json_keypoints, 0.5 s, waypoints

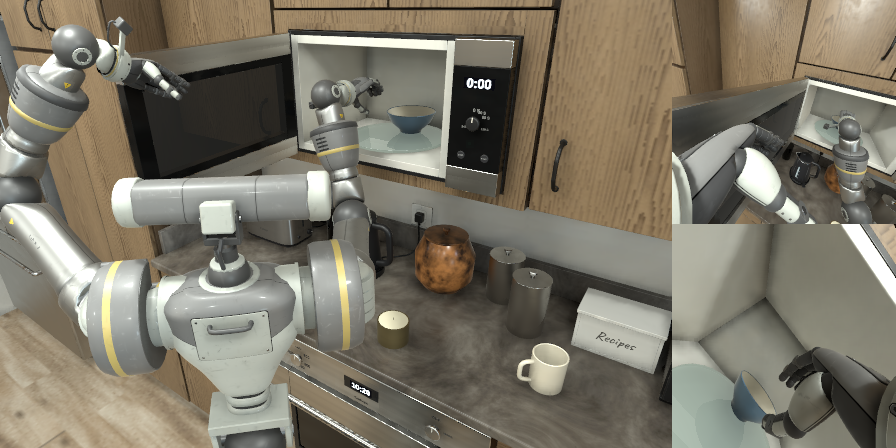R 654 -362 633, 42 -59 -69, 57 -42 71, 43, tips 13 12 104, 18 67 105, 3 67 105, -10 68 102, -23 69 92. L 366 85 746, 0 -77 -63, -100 1 -1, 81, tips 13 10 103, 18 -89 104, 3 -89 105, -11 -90 102, -24 -88 86. Camera -664 -98 930, 89 -11 -45, -14 -99 -4
{"right": {"points": [603.4, -291.2, 715.9, 636.0, -348.6, 610.8, 672.3, -374.8, 655.4], "thumb": [12.8, 11.5, 104.3], "index": [17.6, 67.1, 105.1], "middle": [3.4, 67.4, 105.1], "ring": [-10.4, 68.1, 102.3], "little": [-23.2, 69.5, 91.9]}, "left": {"points": [366.7, 178.2, 822.1, 316.0, 85.7, 745.9, 416.6, 84.6, 746.6], "thumb": [12.6, 10.3, 103.3], "index": [17.8, -89.0, 104.3], "middle": [3.3, -89.5, 105.3], "ring": [-10.6, -90.1, 102.1], "little": [-23.6, -87.9, 85.7]}}

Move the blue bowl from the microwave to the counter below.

{"right": {"points": [609.8, -291.9, 713.8, 641.8, -349.7, 608.6, 679.0, -375.5, 653.4], "thumb": [12.1, 10.8, 103.9], "index": [17.6, 66.7, 105.4], "middle": [3.4, 67.8, 104.8], "ring": [-10.4, 67.9, 102.2], "little": [-23.2, 70.1, 91.5]}, "left": {"points": [366.1, 177.2, 822.3, 315.4, 84.8, 746.1, 416.0, 83.7, 746.8]}}
